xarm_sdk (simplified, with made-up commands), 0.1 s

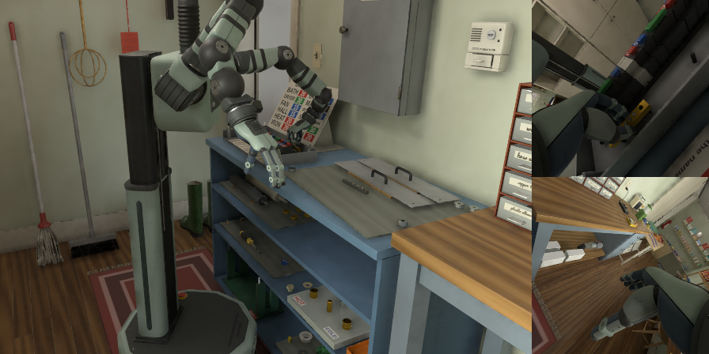R 343 -537 248, 0 0 -100, 77 -64 0, 81, tips 13 -10 103, 18 89 104, 3 90 105, -11 90 102. L 364 444 41, -5 2 -100, 89 45 -4, 9, tips 12 -25 105, 20 -47 105, 5 -46 105, -8 -36 47. Base. Camera 438 -1436 566, -9 94 -33, 99 10 1
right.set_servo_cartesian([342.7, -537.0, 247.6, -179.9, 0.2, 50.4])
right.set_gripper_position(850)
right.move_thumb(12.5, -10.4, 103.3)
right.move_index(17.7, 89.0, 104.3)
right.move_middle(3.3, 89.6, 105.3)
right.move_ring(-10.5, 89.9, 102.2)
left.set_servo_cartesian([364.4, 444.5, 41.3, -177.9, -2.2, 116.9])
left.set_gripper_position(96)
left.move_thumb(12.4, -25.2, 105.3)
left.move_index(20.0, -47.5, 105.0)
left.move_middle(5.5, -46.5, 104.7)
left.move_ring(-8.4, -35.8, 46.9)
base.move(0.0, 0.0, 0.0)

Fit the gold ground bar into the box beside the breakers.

right.set_servo_cartesian([342.9, -536.9, 247.6, -179.9, 0.2, 50.4])
left.set_servo_cartesian([363.7, 444.6, 40.0, -178.1, -0.4, 119.0])
left.set_gripper_position(5)
left.move_thumb(12.6, -40.8, 100.8)
left.move_index(19.0, -42.6, 103.3)
left.move_middle(4.7, -38.2, 100.5)
